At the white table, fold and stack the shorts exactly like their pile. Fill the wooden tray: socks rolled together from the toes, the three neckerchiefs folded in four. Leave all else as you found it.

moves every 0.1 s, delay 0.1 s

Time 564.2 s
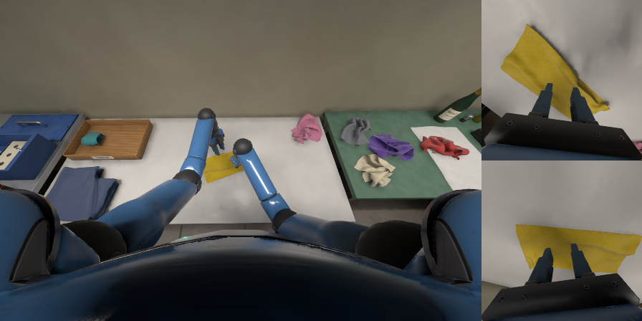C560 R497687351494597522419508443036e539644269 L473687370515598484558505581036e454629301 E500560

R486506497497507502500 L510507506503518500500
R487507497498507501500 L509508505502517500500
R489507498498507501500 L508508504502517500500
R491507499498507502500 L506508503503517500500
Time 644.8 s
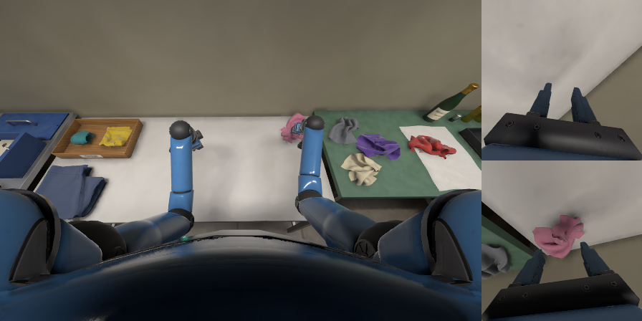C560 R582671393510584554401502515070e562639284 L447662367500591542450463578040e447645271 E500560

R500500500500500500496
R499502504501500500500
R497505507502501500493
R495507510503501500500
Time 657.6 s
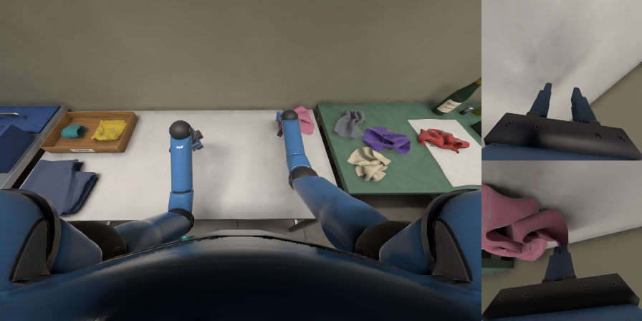C560 R563674424511569571401499516002e555627303 L447662367500591542450463578040e447645271 E500560

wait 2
R500498499 L500499500
R500495499e500496500 L500495500e500496500
R500490500e500489500 L500489499e500490500
R500483500e500483501 L500484499e500484499
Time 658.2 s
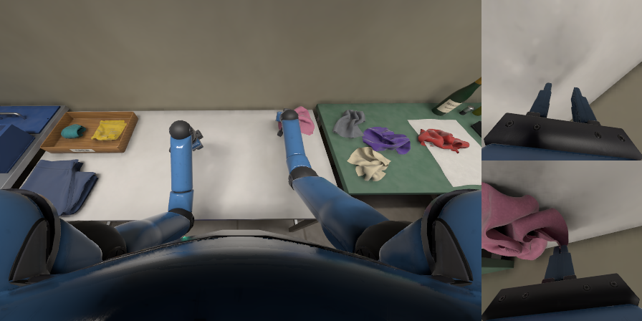C560 R563674424511569571401499516002e555627302 L447662367500591542450463578040e447644271 E500560

R500478500e500480500 L500480500e500480500
R500474499e500479500 L500475500e500478502
R500474499e500479500 L500473500e500478502
R500478500e500479500 L500476500e500479501
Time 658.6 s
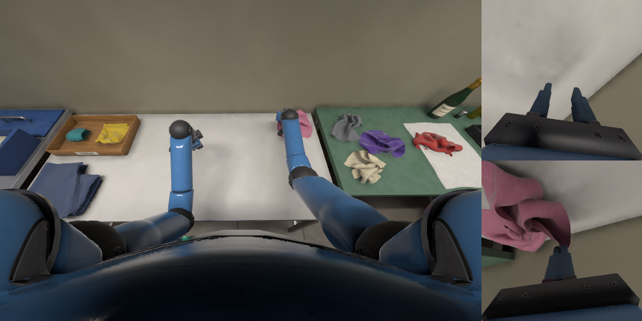C560 R563673424511569571401499516002e555626302 L447661367500590543450463578040e447644272 E500560

R500480500e500479501 L500480499e500480500
R500480500e500480500 L500481499e500480499
R500479500e500480500 L500479500e500480500
R500480499e500480500 L500480500e500480500
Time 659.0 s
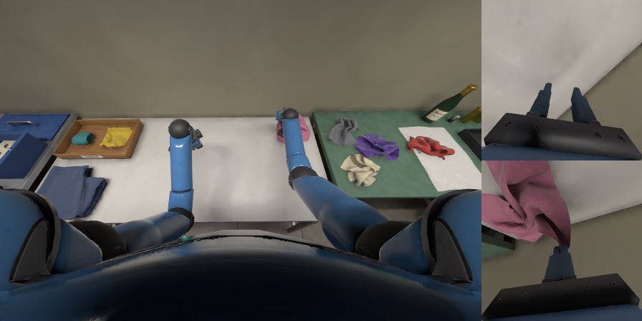C560 R563672424511569571401499516002e555627302 L447660367500591542450463578040e447645272 E500560

R500480499e500479500 L500480500e500480500
R500480500e500479500 L500480499e500479499
R500479500e500479501 L500479499e500479499
R500478500e500479500 L500479500e500479500
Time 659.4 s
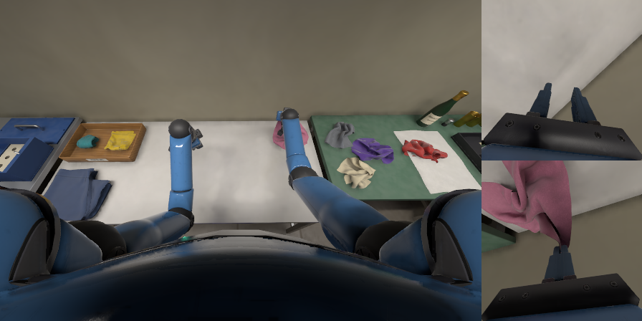C560 R563673424511569571401499516002e555626302 L447660367500591542450463578040e447644272 E500560

R500479500e500479500 L500479500e500479500
R500479500e500479500 L500479500e500479500
R500479499e500479500 L500479500e500479500
R500480499e500479500 L500480500e500479499
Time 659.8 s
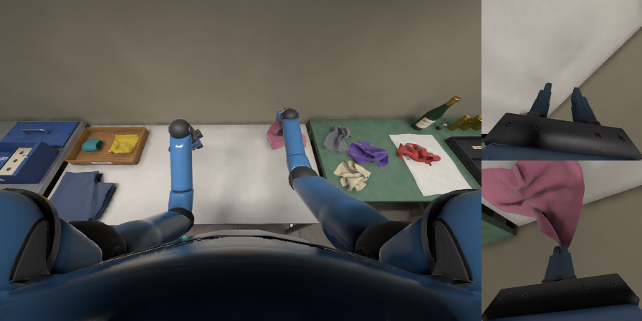C560 R563673424511569571401499516002e555626302 L447661367500591542450463578040e447644272 E500560

R500483500e500479501 L500483499e500480498
R500489500e500483501 L500489499e500485497
R500495500
hold
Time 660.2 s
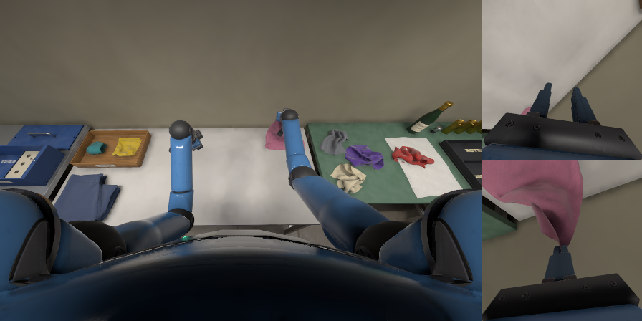C560 R563674424511569571401499516002e555627303 L447662367500591542450463578040e447645271 E500560

hold
hold
hold
hold
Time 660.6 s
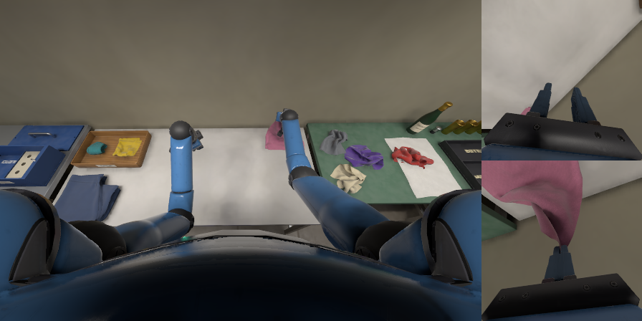C560 R563674424511569571401499516002e555627302 L447662367500591542450463578040e447645271 E500560

R500496499500498500500 L501500499501500497500
R499493498501496500500 L502502498502500494503
R497490496501495500500 L503503496502501493500
R496487495501495500500 L504503496502501493505
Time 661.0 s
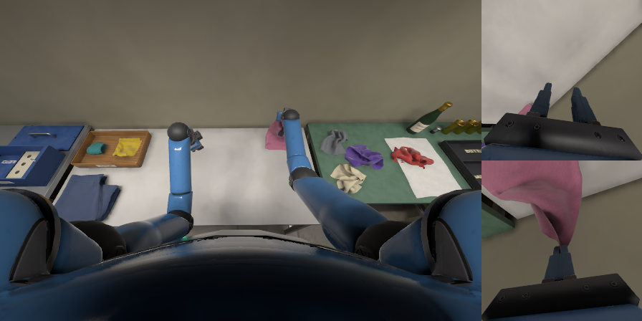C560 R563672423508569572401499512002e556629301 L448663366507589544448465578040e446646268 E500560

R495483494501495500500 L503504496503501493500
R493479493501495500500 L504505496503501493504
R492477492501495500500 L504505495502500493500
R491475491501495500500 L504505496502500493500
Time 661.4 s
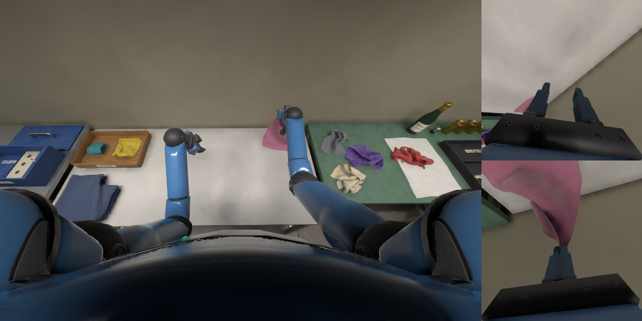C560 R560663420503568574400499504002e556631297 L450665365516586547445468577046e445647264 E500560

R490473491501495500500 L505506495502501493500
R490472490501495500500 L505506495502501494503
R490472489501495500500 L505506495502501494500
R489472489501495500500 L505507495503501493500
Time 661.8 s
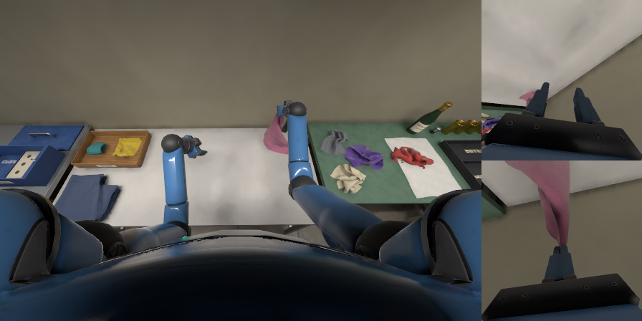C560 R556651416497566575400499497002e556633295 L452668363525583550443471577049e445648259 E500560

R488472489501495500500 L505507495503500493500
R488473488501496500500 L505507494502500493503
R489476488501496500500 L506507494502501493500
R488478489501495500500 L506507494502501493500
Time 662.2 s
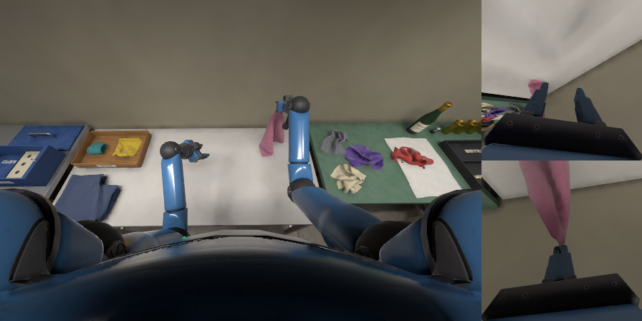C560 R551640411492565575400500490002e555634293 L454671360535578552441475576052e445649254 E500560

R488481489501494500500 L506507495502500493500
R488483489501495500500 L506507494502500493503
R488486489501495500500 L506507494503501493500
R487488488500494500500 L506507494503501493500
